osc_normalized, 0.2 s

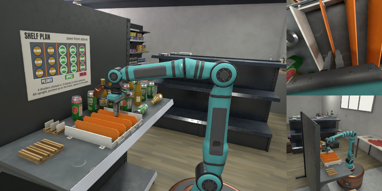R 613 79 57, 0 0 -100, 4 100 0, 10. Base. Camera 98 1011 460, 34 -90 -26, -93 -36 4

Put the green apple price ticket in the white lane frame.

[0.091, 0.106, 0.183, -0.006, -0.029, -0.220, 0.81, 0.000, 0.000, 0.000]
